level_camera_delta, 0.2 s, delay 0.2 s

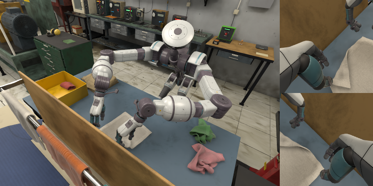R -221 732 632, 1 100 -1, -31 -1 -95, 38, tips 21 29 153, 30 87 154, 5 87 154. L -42 738 505, 1 100 0, 82 -1 58, 37, tips 21 -30 153, 30 -87 155, 6 -87 154. Base. Camera 825, 3 61 79, 100 -5 0

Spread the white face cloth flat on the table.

R500477515500522500508t500496500i500504500m500504500 L515477504499480500508t500503500i500496500m500496500 B500500500
